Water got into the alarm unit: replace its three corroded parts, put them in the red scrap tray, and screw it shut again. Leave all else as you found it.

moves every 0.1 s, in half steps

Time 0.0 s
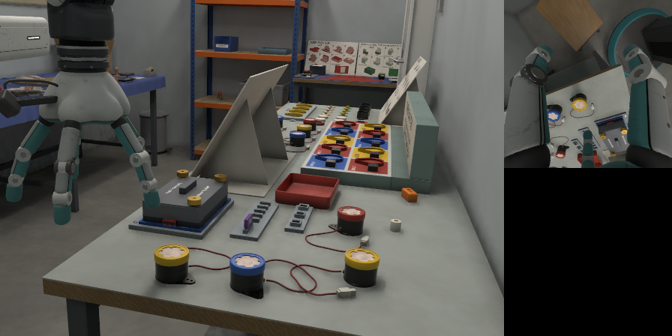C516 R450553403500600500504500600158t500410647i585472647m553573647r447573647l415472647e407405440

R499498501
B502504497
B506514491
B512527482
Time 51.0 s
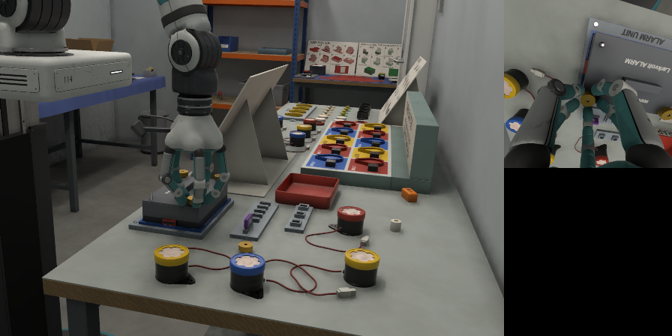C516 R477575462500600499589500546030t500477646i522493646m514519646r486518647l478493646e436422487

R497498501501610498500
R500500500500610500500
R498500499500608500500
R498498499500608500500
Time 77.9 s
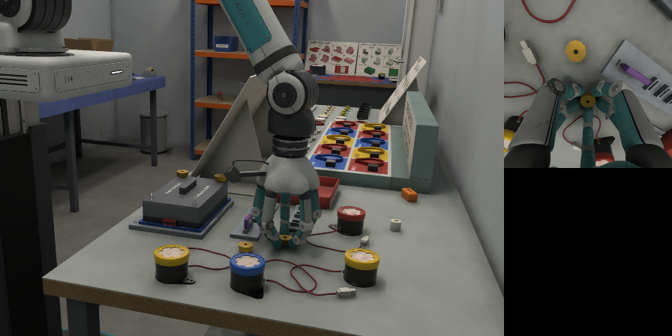C516 R518589453500600499562501578031t500476646i522493646m514519646r486519645l477493645e459448481

R498492499
R498472499r499501501
R493450507500506500500m500499500r500500501l501500501
R477434530500524500500
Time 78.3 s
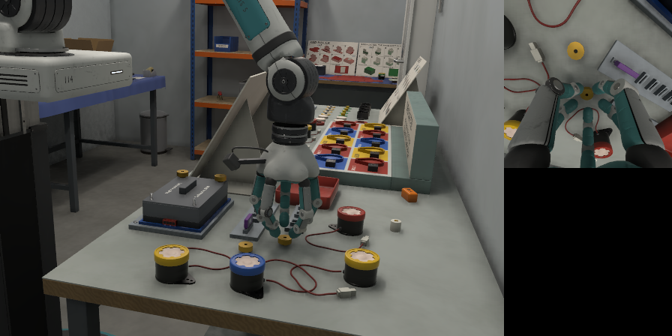C516 R517583454500600499565501576035t500475647i524492646m515521646r485520647l476492647e457444482

R460428555500546500500
R445434576500568500500
R438444591500580500500
R434456593503586499500
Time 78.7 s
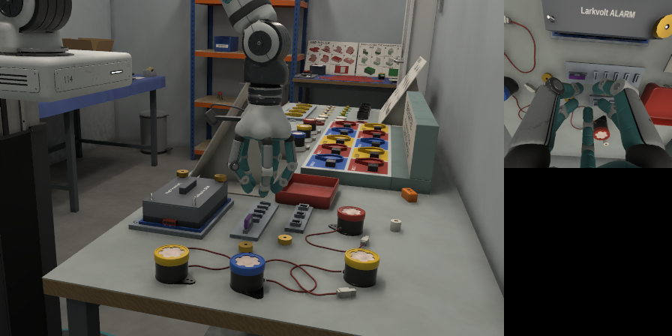C516 R505570471500600499594500535034t500475647i524492646m515520646r485520647l476492647e447429492

R435462591503588499500
R433468595502588501500
R431474598502582501500
R437496585502566501500
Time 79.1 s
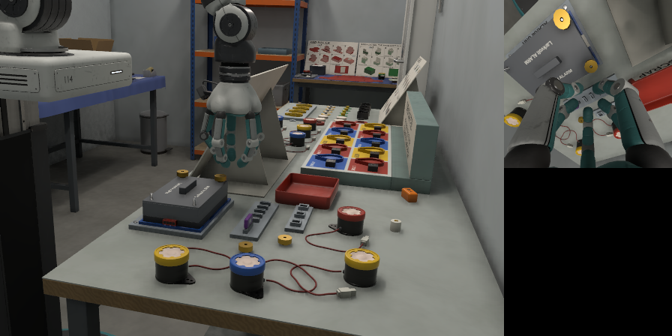C516 R491564491500600499597499474034t500475647i524492646m515520646r485520647l476492647e436418503

R450520565502548501500
R472542537502526501500
R489550512
R498544499t500501500
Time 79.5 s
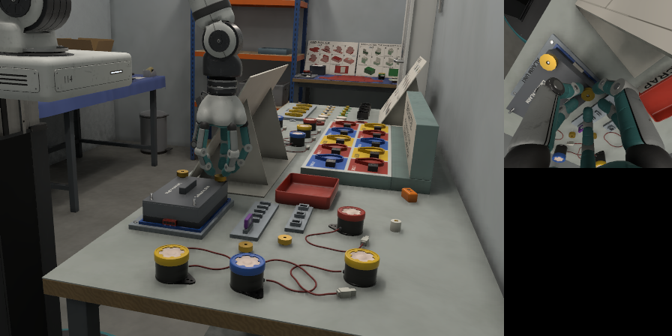C516 R487573497499600499591500459034t500475647i524492646m515520646r485520647l476492647e438419506

R499530497501500498500
R498514499
R496504499
hold
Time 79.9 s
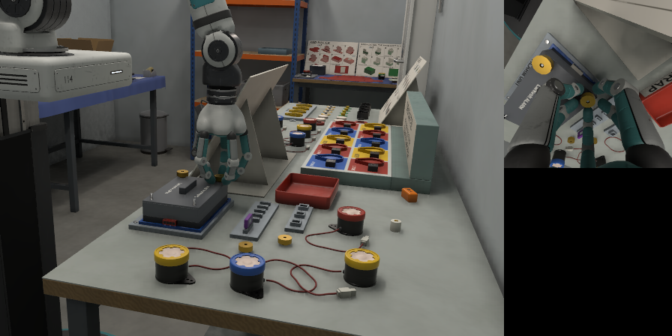C516 R487576497500600500591500459034t500475647i524492646m515520646r485520647l476492647e442422505

hold
Rt500502500i499501500m499499500r501498500l502501500
R499498497t500505500i496502500m497496500r503496500l505502500
R499498497500498500500t500505500r503496500l505502500
R498498499500488500500t500505500i495501500m497496500r503496500l505502500
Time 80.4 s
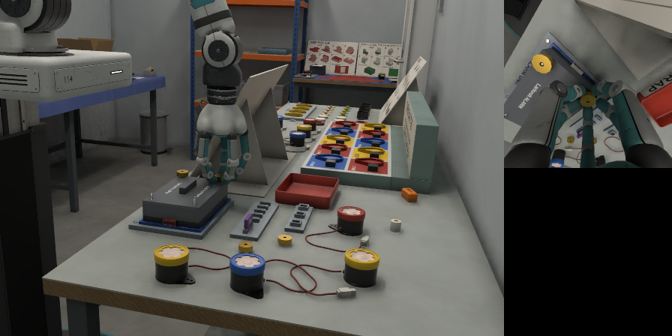C516 R487576497500600500592500460025t500480647i521494647m512517647r488517647l481494647e442422505

R498498499500454500500t500504500i495501500m497496500r503496500l504501500
R498498499500418500500t500501499i499500499m499499499r501498499l502500499
R498498499500400500500t500505497i495502497m496495497r505494496l507503496
R498498499500396500500t500509495i490503494m494490494r509491493l512505493
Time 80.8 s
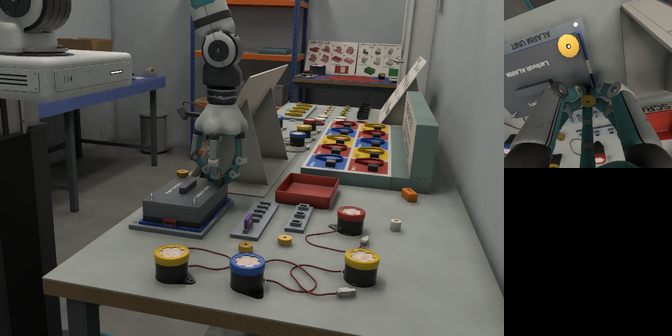C516 R487576497500600500598500518021t500481646i518494646m511515646r488514647l483494646e442422505

R498498499500396500500t500511494i487504493m492488492r510489491l514506491
R498498499500396500500l513506492
R498496499500396500500i488503494
R497496501500396500500r510490493
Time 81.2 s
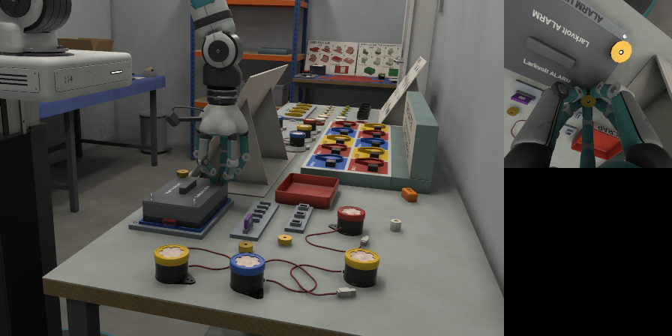C516 R487576497500600500558500581019t500482646i518495645m511515646r489513646l484494646e442422505

R497496501500396500500l512506493
R497496501500396500500
R498498499500396500500
R498498499500398500500
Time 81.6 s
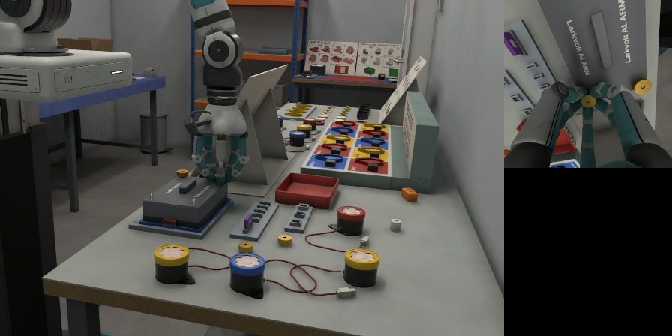C516 R487576497500600500486500599020t500483646i518495645m511515646r489514646l484495646e442422505

R496496499500398500500
R496496499500396500500i488502493r510490492
R498498499500396500500
R498498499500402500500t500507497i491501496m494492495r508493495l509504495
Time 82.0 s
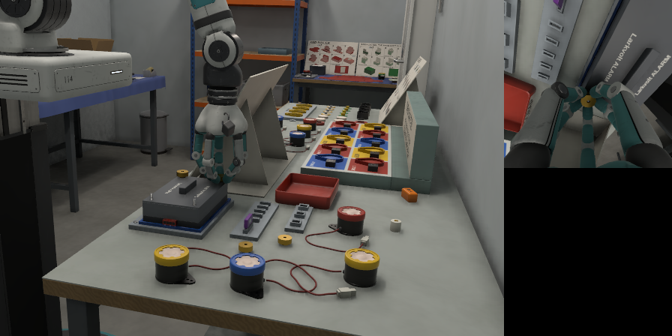C516 R487576497500600500422500563020t500483646i517495645m511515646r489514646l484495646e442422505

R497496498500434500500t500502499i497501499m498497499r503497499l503501499
R497496498500472500500t500499500i501500500m500501500r499500500l499500500
R497498498500492500500
Rt500500499m501500499r500501499l500500499
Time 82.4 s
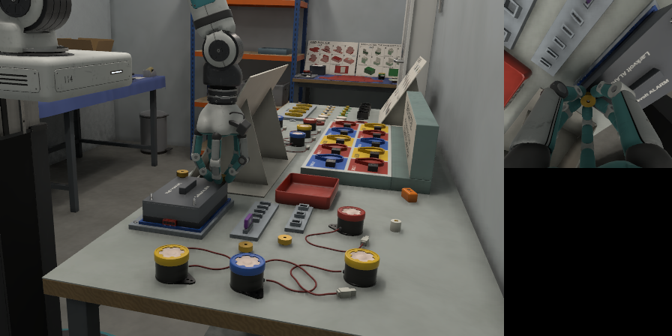C516 R487576497500600500410500544023t500481646i519494646m511516646r488515647l482494646e442422505

R498498499t500499499i501500499m501500499l500500499
Rt500498500i502499500m502502500r499502500l498500500
R498498499500508500500t500498500i502499500r499502500l498500500
R498498499500544500500m501501500
R498498499499582497500t500499500i501500501m500501500r499502500l498499500
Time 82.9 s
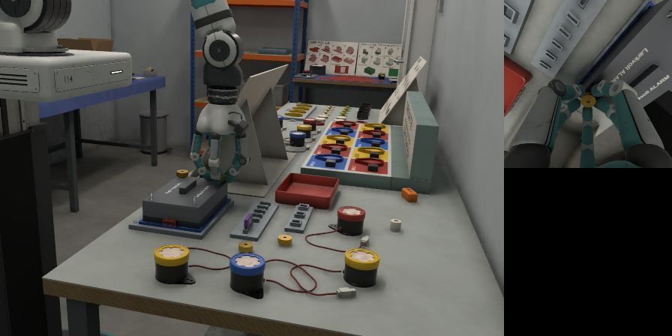C516 R487576497499600500417500556027t500479646i521494645m513518646r487517646l480494646e442422505

R496498499499602497500t500498500i501499501l498499500
R496498499500606500500t500498501m500501501
R498498499500606500500
R501498498500606500500r500501500
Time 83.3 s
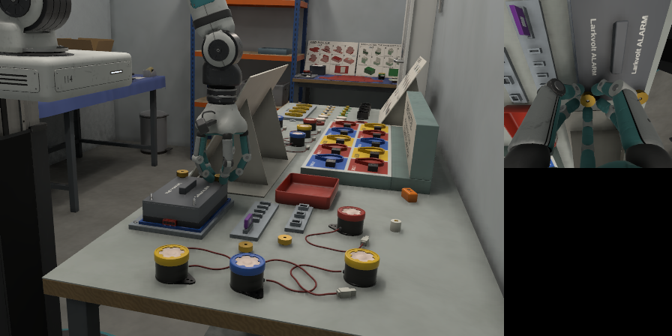C516 R487575497500600499478501598030t500476647i522493646m513519647r486518646l479493646e442422505

R498498499501606498500i501500500
R497498498501604498500l499500501
R496498499500604500500
R498498499500606500500
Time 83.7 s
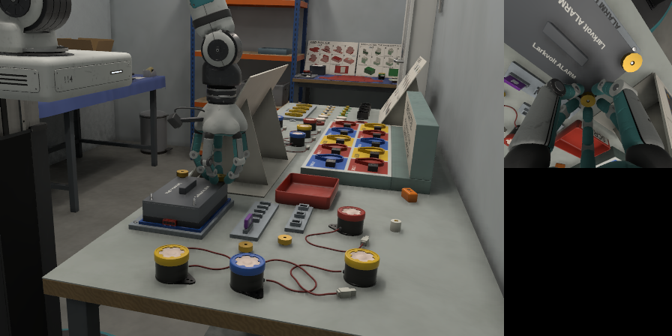C516 R487575497500600500553500585031t500476647i522493646m513519647r486519646l478493647e442422505

R498498499500606500500
R498498499501606498500
R498498499501606498500
R498498499500606500500t500502500i499500501m499498500r501499501l503501500
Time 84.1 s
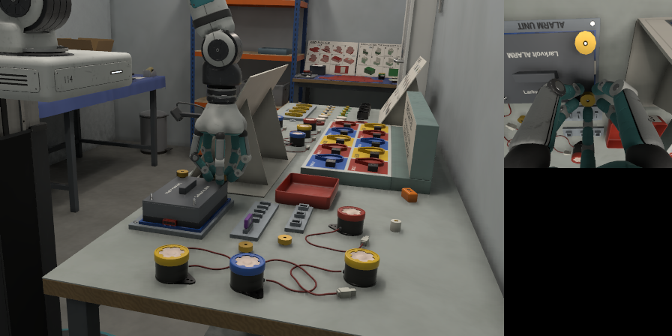C516 R487575497500600500597500523031t500476647i522493646m513519647r486519646l477493647e441422505

R498498499500606500500t500505500i496501501m497495500r503497501l506502500
R497500501500598500500t500505500i495501500r503496500
R496500499500558500500i496501499m499498499l502501499
R497498498500510500500t500503498i494502497m497496497r503495497l506502497
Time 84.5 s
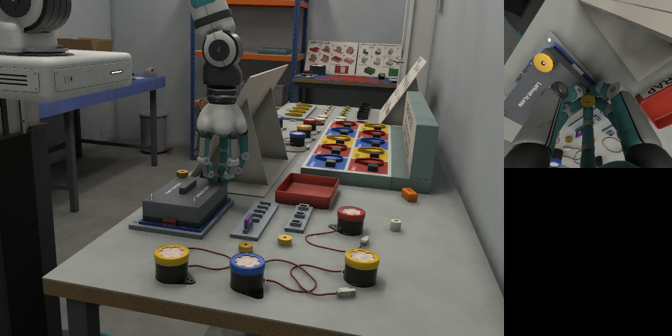C516 R487575497500600499592500461023t500481647i519494647m512515647r488516647l481494647e442422505

R498498499500458500500t500507496i490504494m493491494r506491494l512503493
R498498499500418500500l511503494
R498496499500400500500i491502495r506492495
R498496499500396500500t500507496i489502494m493490494r507491494l511505493
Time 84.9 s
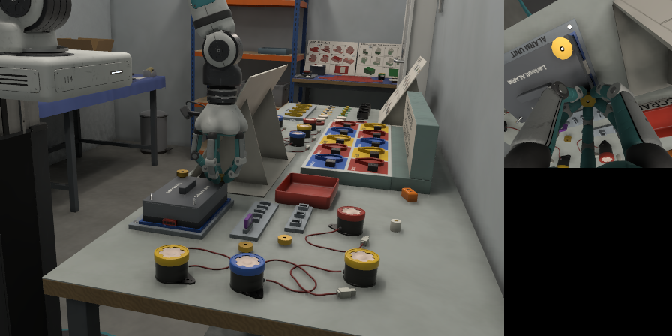C516 R487576497500600499600500508020t500482646i517495646m510514646r489515646l483494646e442422505

R498496499500396500500t500508496i488503494m492489493r508490494l513506493
R498496499500396500500t500509495i487503493r508490493l514506492
R498496499500396500500
R498496499500396500500
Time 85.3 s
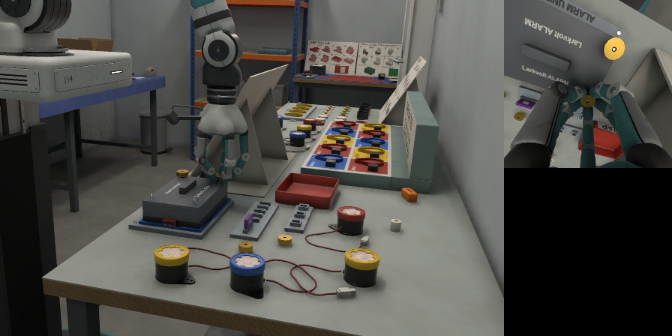C516 R487576497500600499566501575019t500482646i517494645m510514646r490515646l483494646e442422505

R498498499500396500500l513507492
R498498499500396500500
R498496499500396500500
R498496499500396500500
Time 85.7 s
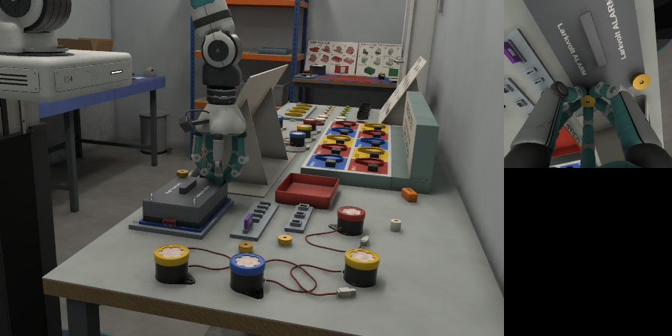C516 R487576497500600500496500600019t500482646i517494646m510514646r490515646l483494646e442422505

R498496499500396500500
R498496499500396500500
R498496499500398500500
R498496499500404500500t500506497i490502495m494491495r505492495l510505495
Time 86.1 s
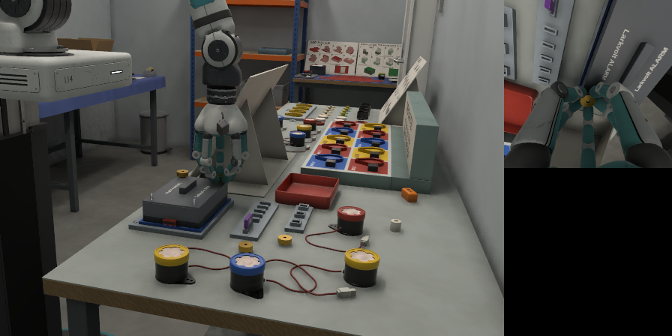C516 R487576497500600500428500570019t500482646i517494646m510514646r490515646l483495646e442422505

R497496501500436500500t500502499i497501498m498497498r502497498l503502498
R497498501500470500500t500499500i501500500m500501500r500501500l499500500
hold
Rt500499500m500501500r500501500l499500500
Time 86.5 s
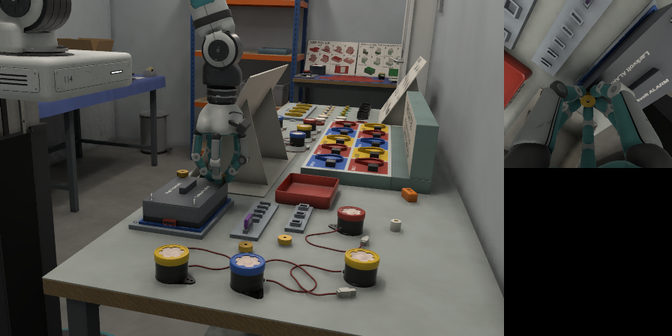C516 R487576497500600500411500545023t500481646i519494646m511515646r489516646l482494646e442422505

Ri500499500r499501500
Rt500498500i502499500m501502500r499502500l498500500
R498498499500506500500i502499499m501501499
R498498499500542500500r499501500
R497498498500582500500t500499500i501500500m501502500l498499500
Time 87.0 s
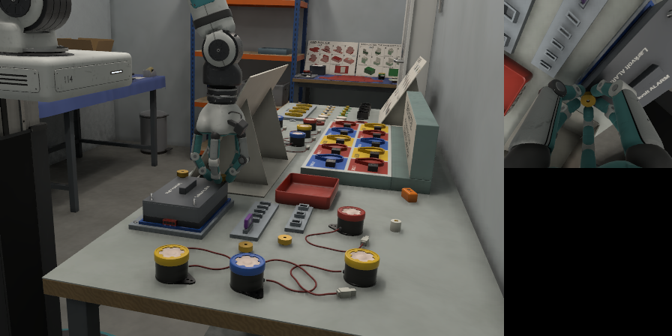C516 R487575497500600500417500556026t500479646i521493645m512517646r488518646l480494646e442422505

R497498498500602500500t500499500i501500501m501502501r499501500
R498498499500606500500t500499500i501500501m501502501
R498498499501606498500t500499500r499501500
R498498499499606497500
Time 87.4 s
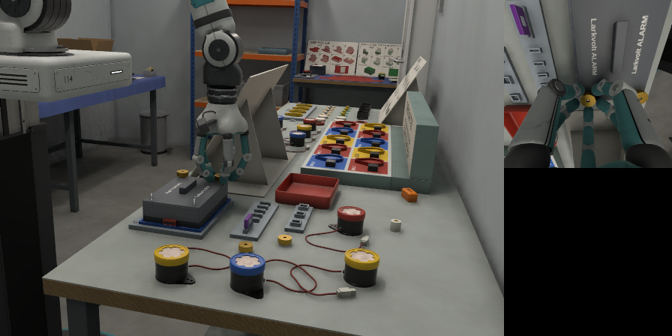C516 R487575497500600500478500598029t500477646i522493646m513518646r487519646l478493646e442422505

R498498499500606500500
R498498499500604500500
R498500499500604500500
R496498499500606500500i501500500
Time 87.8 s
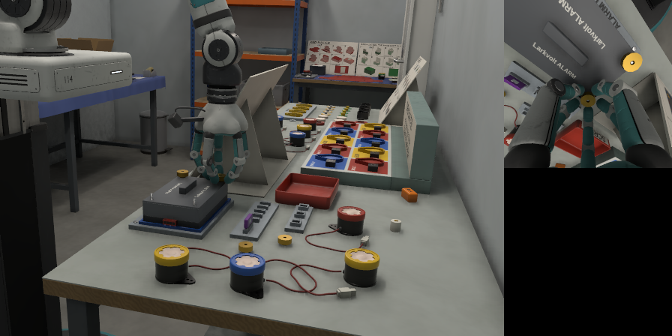C516 R487575497500600499552501585030t500477646i522493646m513519646r487519646l478493646e442422505

R498498499500606500500
R498498499501606498500
R498500499501606498500
R497498498500604500500t500501500i499500500m499499500l501500500
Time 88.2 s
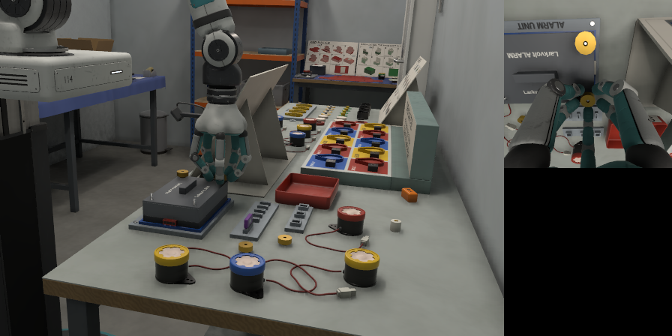C516 R487575497500600500597500523030t500477646i523493646m513519646r487519646l478493646e442422505

R498498499500604500500t500504500i496501500m497496500r502497500l504501500
R498498499500598500500
R498498499500560500500t500504500i496501500m497496500l505502500
R497498498500510500500t500503500i496501500r502497500
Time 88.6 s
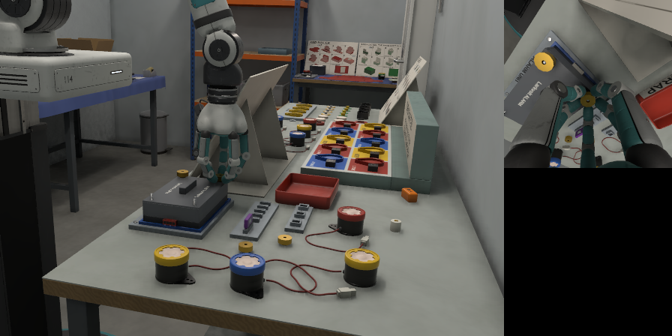C516 R487575497499600499592500461023t500481646i519494646m511516647r488517646l481494647e442422505

R496498499501456498500t500502499i497501499m497496498r501498499l504501498
R497500501501418498500t500505497i492503495m494491494r504493496l509503495
R498500499500400500500t500509494i487504491m491486490r508489492l514505491
R498498499499396502500t500509495i488503493
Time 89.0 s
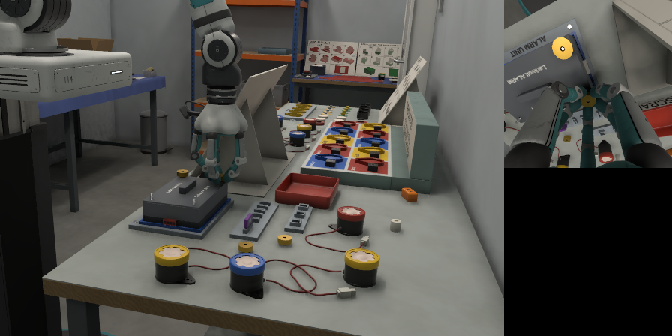C516 R487576497500600500600500509020t500482646i517495645m510515646r489514645l483494646e442422505

R498498499500396500500r508491494
R498496499500396500500t500508496m493487492
R497496498500396500500i489504494
R498498499500396500500
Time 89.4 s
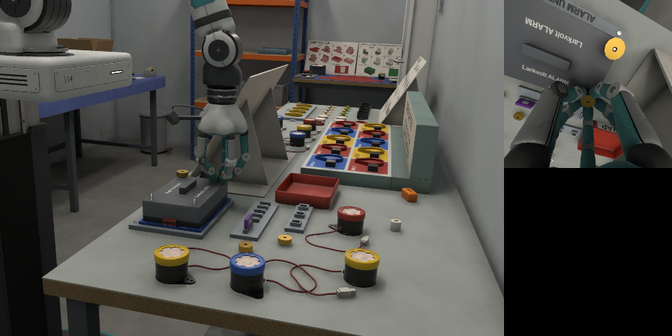C516 R487576497500600500566500575019t500482645i517494645m510514646r490514645l483494646e442422505

R498498499500396500500
R498496499500396500500
R498496499500398500500
R498498499500398500500
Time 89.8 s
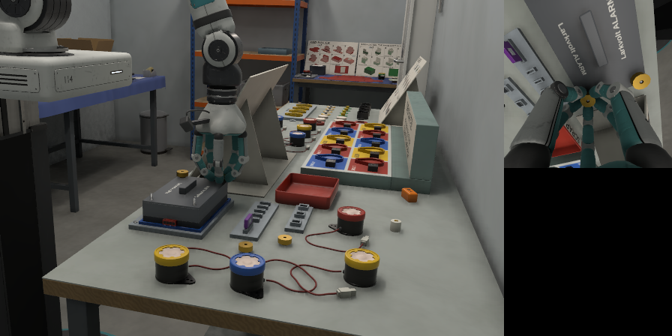C516 R487576497500600500496500600019t500482645i517494645m510514646r490514645l483494646e442422505

R498498499500396500500
R498496499500396500500
R498496499500396500500
R498498499500402500500t500506497i492504496m494490495r505494496l510503495
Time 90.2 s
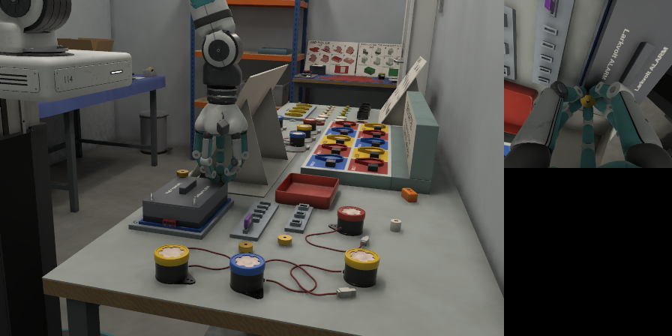C516 R487576497500600500428500569019t500482645i517494645m510514646r490514645l483494646e442422505

R497498501500436500500t500502499i497501499m498497498r502498499l504501498
R496498499500472500500t500499500i500499500m500500499r499500500l499500500
R497498498500492500500m500500499
Rt500499500i501500500m501500500r500501500l499500500
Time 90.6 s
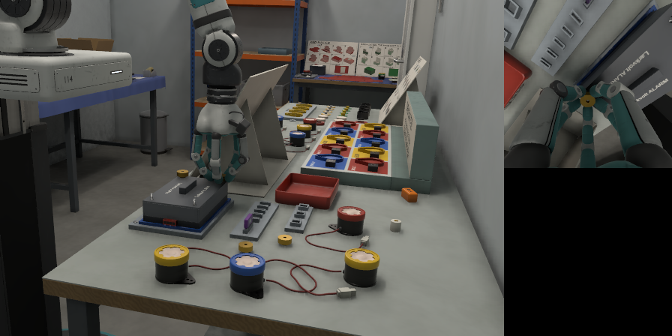C516 R487575497500600499411500545022t500480646i518493646m511516646r488515645l481493646e442422505

Rm501501500r500501500
Rt500498500i502500500m501501500r500502500l499500500
R498498499500506500500r500502499l499500499
R498498499501542498500t500499500
R497498501501582498500r499500500l499500500
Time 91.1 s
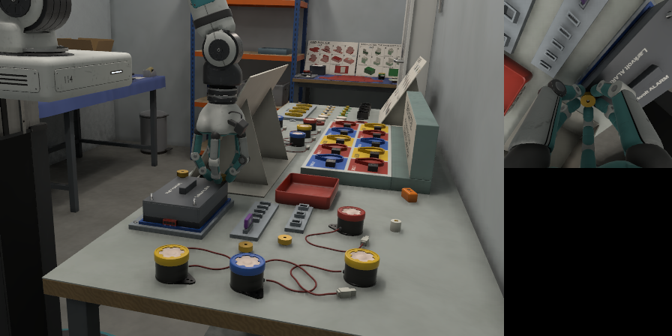C516 R487575497500600500417500555026t500478646i520493646m512517646r489517645l480493646e442422505

R496498499501602498500t500499500i501500500m502502500r499501501l498500501
R498498499501606498500i502499500r499501501
R498498499502606501500r499501501
R498500499502606501500t500499500r499501501l499499500
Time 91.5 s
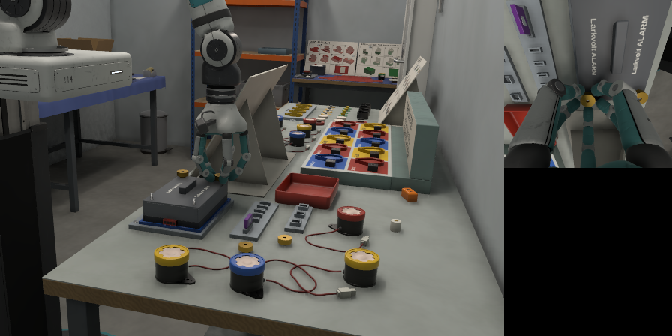C516 R487575497500600500478500598029t500478646i521493646m513518646r487518646l479493646e441421505

R498500499500606500500t500499501i501500501
R498498499500604500500
R498498499500604500500
R498498499500606500500
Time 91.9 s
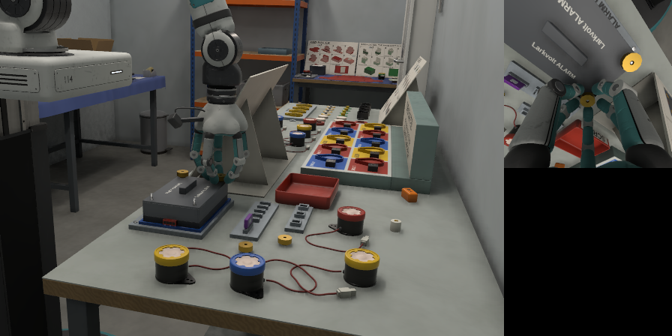C516 R487575497500600500552500585030t500477647i523493647m514519646r487519646l478493646e442422505

R498498499500606500500
R498498499501606498500
R497498498501606498500
R497498498502606501500t500502499i498501499m499499500r501499500l501501500
